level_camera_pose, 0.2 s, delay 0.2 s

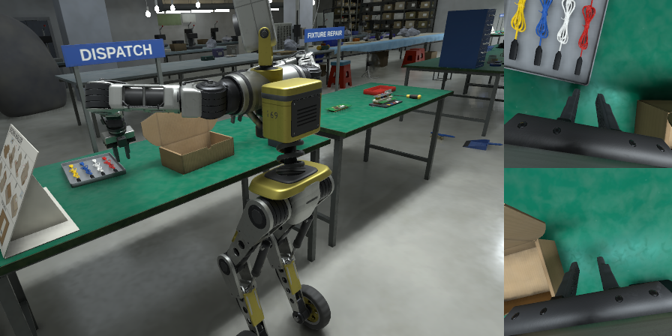R -93 419 1557, -20 96 20, 73 1 69, 34. L -539 469 1242, -12 96 27, 81 -6 58, 30. Base. Camera 552, -2 40 92, 100 4 0
R477605639480596520573501569034 L365617561488596527581494558030 B500500500

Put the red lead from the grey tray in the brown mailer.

R487605649480595522575500566034 L353623567488598517580499560030
